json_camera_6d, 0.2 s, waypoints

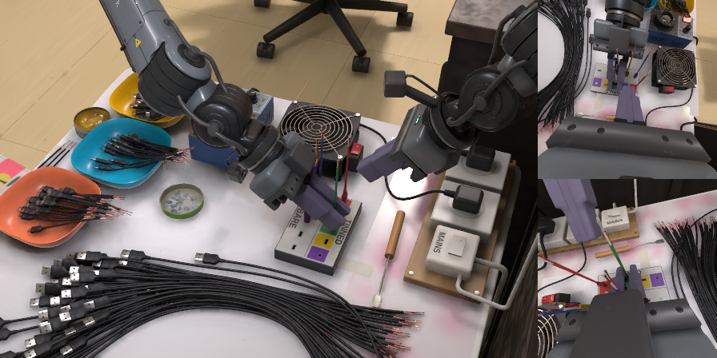R 92 50 989, 74 64 21, -38 65 -66, 11. L 134 -14 944, -58 38 72, 38 -65 66, 0. Base. Camera 780, -2 -71 -70
{"right": {"position": [0.092, 0.050, 0.989], "rotation": [0.558, -0.403, -0.726, -0.381, 0.652, -0.655], "gripper": 0.011}, "left": {"position": [0.134, -0.014, 0.944], "rotation": [-0.718, -0.655, -0.235, 0.381, -0.652, 0.655], "gripper": 0.000}, "base": [0.000, 0.000, 0.000]}

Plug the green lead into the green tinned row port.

{"right": {"position": [0.092, 0.050, 0.989], "rotation": [0.558, -0.403, -0.726, -0.381, 0.652, -0.655], "gripper": 0.000}, "left": {"position": [0.134, -0.014, 0.944], "rotation": [-0.718, -0.655, -0.235, 0.381, -0.652, 0.655], "gripper": 0.000}, "base": [0.000, 0.000, 0.000]}
